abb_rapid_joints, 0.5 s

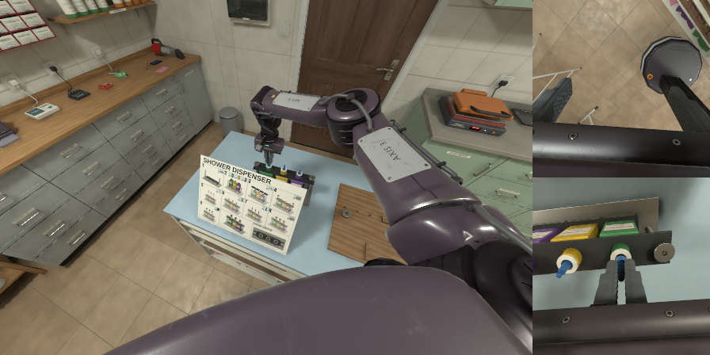R joints 91 14 -117 44 -71 20 -19, 638 -194 184, 0 0 -100, 60 80 0, 8. L joints 17 137 -17 112 -76 43 103, 326 484 457, 0 0 -100, 0 -100 0, 110. Torso joints 908. Base. Head -17 52. Camera 128 -20 752, 59 -19 -79, -30 -95 0
T_ROB_R: MoveAbsJ [91.1,14.1,-117.4,44.4,-70.7,19.8,-19.5], vmax, fine, tool0;
T_ROB_R: g_MoveTo 7.5;
T_ROB_L: MoveAbsJ [16.9,137.0,-17.2,111.8,-75.6,42.9,103.0], vmax, fine, tool0;
T_ROB_L: g_MoveTo 110.0;
Set_torso [908.4];
Set_base [0.0,0.0,0.0];
Set_head [-17.4,51.9];

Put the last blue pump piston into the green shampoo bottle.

T_ROB_R: MoveAbsJ [90.5,13.8,-117.6,43.8,-70.2,19.7,-19.5], vmax, fine, tool0;
T_ROB_R: g_MoveTo 0.0;
Set_base [0.2,-0.2,0.0];
Set_head [-17.3,51.9];
